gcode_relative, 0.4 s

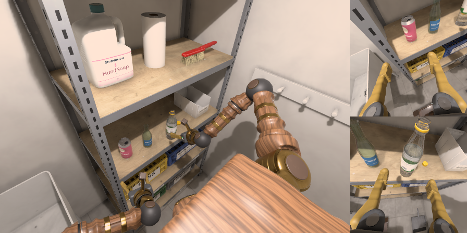R 496 -355 142, 79 -21 -57, -25 -97 0, 89. L 437 -17 121, 85 -23 -47, -26 -96 0, 85. Camera 75 142 836, 51 -54 -67, -69 -72 6

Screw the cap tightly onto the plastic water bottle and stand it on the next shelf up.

T1 G91 G1 X20.7 Y-5.8 Z-7.7 A-0.5 B-1.3 C0.0 S88.9
